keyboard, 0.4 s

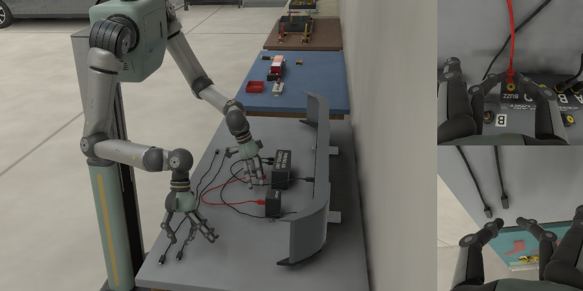R -146 828 1134, -4 94 -35, 97 -4 -22, 21, tips 0 -20 145, 23 103 129, 0 18 147, -23 103 129. L 124 843 1548, 37 93 -9, 25 0 97, 6, tips 0 12 143, 23 -87 141, 0 -12 146, -23 -87 141. Base. Camera 896, -2 42 91, 100 4 0

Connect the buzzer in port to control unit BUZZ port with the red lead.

L> d4 r2 w1 x6
